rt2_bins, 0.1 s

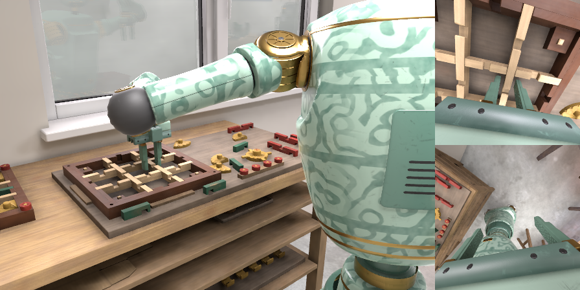R 346 -168 303, 0 -1 -100, 0 -100 1, 110. L 270 558 44, 0 0 -100, 64 -77 0, 30. Base. Camera -698 349 438, 94 2 -33, 2 -100 -1

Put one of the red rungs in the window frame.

0 128 128 128 128 128 128 0 128 126 133 128 128 128 186 128 128 128
